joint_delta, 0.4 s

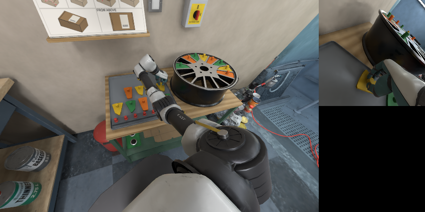R joints 52 16 51 -27 -103 92, 552 -484 833, 0 0 -100, -34 -94 0, 9, tips 15 34 124, 24 58 125, 6 58 125, -9 41 57, -21 39 53. Torso joints 281. Base. Head -40 49. Camera 95 -54 1371, 44 -42 -80, -63 -77 5

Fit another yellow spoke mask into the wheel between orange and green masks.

R506502519497479486491t500510497i499496499m500495498r500500500l501500501 B500500500 E500500
